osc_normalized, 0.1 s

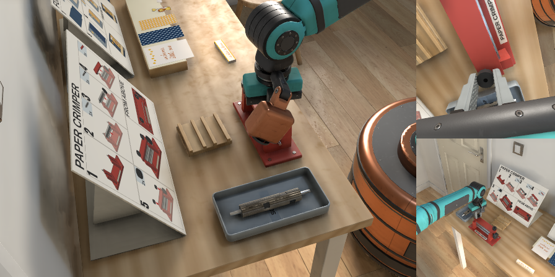R 705 -6 104, 0 0 -100, -95 32 0, 25. Camera 1067 576 765, -24 -65 -72, -91 42 -7

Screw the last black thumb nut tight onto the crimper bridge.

[0.000, 0.000, 0.000, 0.000, 0.000, -0.327, 0.71]
